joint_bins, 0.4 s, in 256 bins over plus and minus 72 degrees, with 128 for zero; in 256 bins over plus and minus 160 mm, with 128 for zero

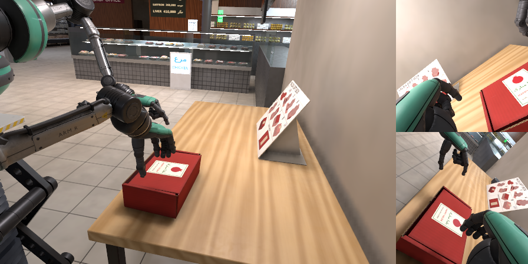R joints 60 29 -70 98 72 -55 -18, 452 56 172, 6 8 -100, 23 97 9, 72, tips 15 3 124, 21 90 125, 4 90 126, -13 91 122, -28 93 108. L joints -11 110 -36 132 137 39 -41, 397 330 161, 43 -8 -90, -89 8 -44, 49, tips 15 -3 125, 15 -90 125, 6 -43 74, -10 -40 66, -21 -40 59. Torso joints 331. Base. Camera 603 -472 487, -6 92 -39, 100 8 4

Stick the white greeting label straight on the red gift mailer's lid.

done
